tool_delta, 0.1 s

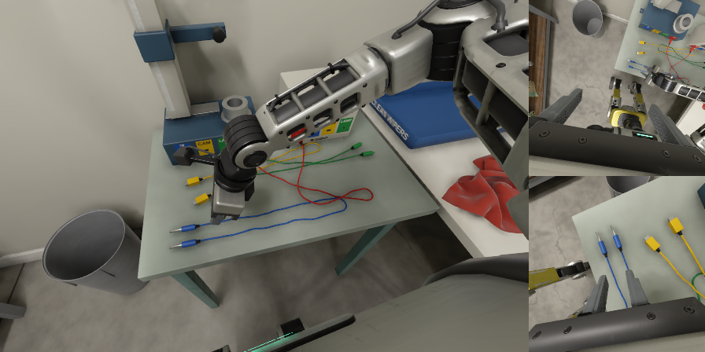R -101 419 233, -37 93 -3, -8 0 100, 30. L -277 -88 168, 0 100 0, 95 0 31, 110. Base. Head -18 52. Camera 518, 0 79 62, 100 0 0

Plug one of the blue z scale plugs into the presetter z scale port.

R503490500503500494500 L500500500 B500500500 E501499
